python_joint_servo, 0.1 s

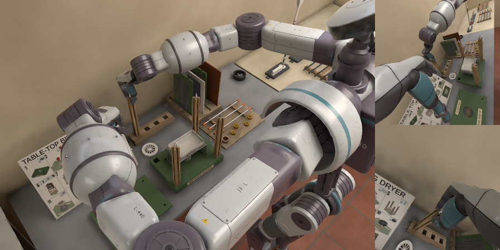R joints 88 -4 -94 70 45 -76 81, 743 288 258, -1 -1 -100, 100 1 -1, 7, tips 21 37 153, 24 74 155, 9 54 84. L joints 56 105 -52 115 121 -53 -41, 458 519 427, 0 0 -100, -71 71 0, 119, tips 22 14 152, 30 -130 154, 6 -130 154. Torso joints 562. Base. Camera -192 769 1241, 50 -43 -75, -66 -75 0
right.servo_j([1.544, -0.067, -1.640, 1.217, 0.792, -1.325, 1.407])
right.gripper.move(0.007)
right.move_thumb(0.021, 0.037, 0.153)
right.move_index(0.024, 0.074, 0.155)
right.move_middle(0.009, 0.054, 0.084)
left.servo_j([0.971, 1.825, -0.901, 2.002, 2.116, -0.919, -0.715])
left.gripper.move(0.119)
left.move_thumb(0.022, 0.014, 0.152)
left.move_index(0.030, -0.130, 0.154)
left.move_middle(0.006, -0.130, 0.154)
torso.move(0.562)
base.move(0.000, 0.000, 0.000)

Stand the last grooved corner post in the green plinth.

right.servo_j([1.548, -0.065, -1.635, 1.222, 0.796, -1.330, 1.404])
right.gripper.move(0.000)
right.move_thumb(0.023, 0.056, 0.147)
right.move_index(0.027, 0.055, 0.148)
right.move_middle(0.009, 0.054, 0.080)
left.servo_j([0.971, 1.825, -0.902, 2.003, 2.116, -0.919, -0.715])
